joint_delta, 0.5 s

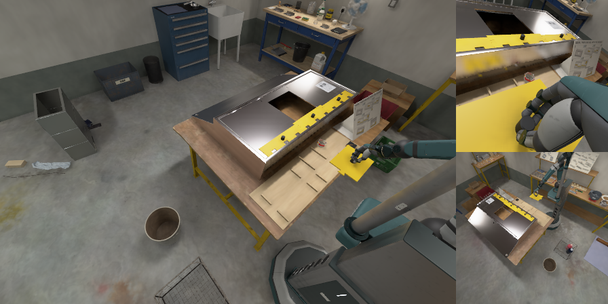R joints -52 0 139 9 30, 285 338 340, -25 18 -95, 87 47 -14, 16, tips 15 32 123, 24 64 125, 6 64 125. Torso joints 721. Base. Camera -623 342 1087, 44 45 -77, 76 -65 5

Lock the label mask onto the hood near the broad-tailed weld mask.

R500500499501500485t501515495i499492498m500491496 B529500504
